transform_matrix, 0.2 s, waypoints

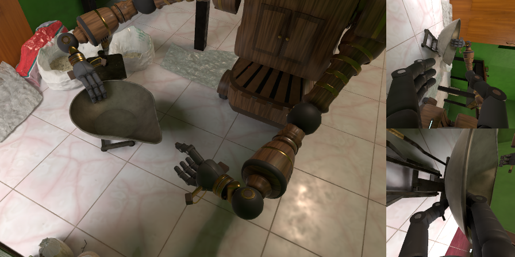R 453 -570 200, 33 73 -60, 24 55 80, 0, tips 0 -11 144, 23 4 145, 0 4 146, -23 10 147. L 595 -125 296, -31 -92 -23, -7 -22 97, 59, tips 0 39 145, 23 -38 146, 0 -37 147, -23 -38 146. Camera 986 84 967, -58 -26 -77, -46 89 4
right matrix: -0.912 0.237 0.334 0.453 0.410 0.550 0.727 -0.570 -0.012 0.800 -0.599 0.200; gripper: 0.000; thumb: 0.000 -0.011 0.144; index: 0.023 0.004 0.145; middle: 0.000 0.004 0.146; ring: -0.023 0.010 0.147
left matrix: 0.948 -0.067 -0.310 0.595 -0.318 -0.217 -0.923 -0.125 -0.005 0.974 -0.227 0.296; gripper: 0.059; thumb: 0.000 0.039 0.145; index: 0.023 -0.038 0.146; middle: 0.000 -0.037 0.147; ring: -0.023 -0.038 0.146

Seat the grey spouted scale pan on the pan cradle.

right matrix: -0.911 0.245 0.333 0.442 0.413 0.548 0.727 -0.599 -0.005 0.800 -0.601 0.199; thumb: 0.000 0.016 0.128; index: 0.023 -0.009 0.139; middle: 0.000 -0.015 0.135; ring: -0.023 -0.012 0.135
left matrix: 0.947 -0.065 -0.316 0.590 -0.322 -0.211 -0.923 -0.101 -0.006 0.975 -0.221 0.317; gripper: 0.060; middle: 0.000 -0.038 0.147
